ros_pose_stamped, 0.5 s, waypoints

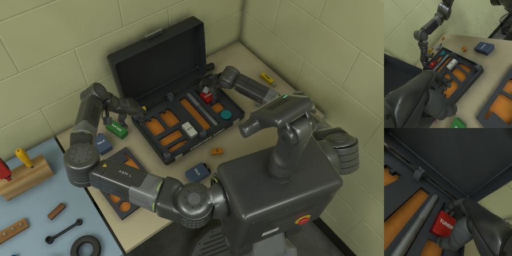R 621 -77 42, 0 0 -100, 97 26 0, 60, tips 15 8 125, 24 83 126, 7 83 126, -10 43 56, -22 41 51. L 504 289 152, 0 0 -100, 0 100 0, 44, tips 15 -17 125, 24 -76 125, 6 -76 125, -10 -40 66, -22 -40 59. Base. Camera -319 355 1268, 53 -20 -82, -35 -94 0
right_pose: {position: {x: 0.6211, y: -0.0770, z: 0.0415}, orientation: {x: -0.610, y: -0.793, z: 0.001, w: 0.001}}
right_gripper: {position: 0.0604}
right_thumb: {thumb_x: 0.0153, thumb_y: 0.0076, thumb_z: 0.1247}
right_index: {index_x: 0.0244, index_y: 0.0830, index_z: 0.1256}
right_middle: {middle_x: 0.0068, middle_y: 0.0830, middle_z: 0.1256}
right_ring: {ring_x: -0.0104, ring_y: 0.0429, ring_z: 0.0557}
right_little: {little_x: -0.0219, little_y: 0.0415, little_z: 0.0509}
left_pose: {position: {x: 0.5043, y: 0.2892, z: 0.1515}, orientation: {x: 0.001, y: 1.000, z: -0.002, w: 0.000}}
left_gripper: {position: 0.0437}
left_thumb: {thumb_x: 0.0149, thumb_y: -0.0173, thumb_z: 0.1246}
left_index: {index_x: 0.0236, index_y: -0.0761, index_z: 0.1250}
left_middle: {middle_x: 0.0061, middle_y: -0.0760, middle_z: 0.1251}
left_ring: {ring_x: -0.0103, ring_y: -0.0403, ring_z: 0.0661}
left_little: {little_x: -0.0219, little_y: -0.0396, little_z: 0.0591}
base: {forward: 0.0000, left: 0.0000, turn_left: 0.000}

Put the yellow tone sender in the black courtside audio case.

right_pose: {position: {x: 0.6205, y: -0.0765, z: 0.0606}, orientation: {x: -0.610, y: -0.793, z: 0.000, w: 0.001}}
right_gripper: {position: 0.0663}
right_thumb: {thumb_x: 0.0153, thumb_y: 0.0056, thumb_z: 0.1247}
right_index: {index_x: 0.0234, index_y: 0.0873, index_z: 0.1256}
right_middle: {middle_x: 0.0068, middle_y: 0.0874, middle_z: 0.1256}
right_ring: {ring_x: -0.0103, ring_y: 0.0409, ring_z: 0.0608}
right_little: {little_x: -0.0210, little_y: 0.0392, little_z: 0.0561}
left_pose: {position: {x: 0.5043, y: 0.2890, z: 0.1517}, orientation: {x: 0.001, y: 1.000, z: -0.001, w: 0.001}}
left_gripper: {position: 0.0436}
left_thumb: {thumb_x: 0.0150, thumb_y: -0.0173, thumb_z: 0.1247}
left_ring: {ring_x: -0.0104, ring_y: -0.0403, ring_z: 0.0662}
left_little: {little_x: -0.0216, little_y: -0.0395, little_z: 0.0583}
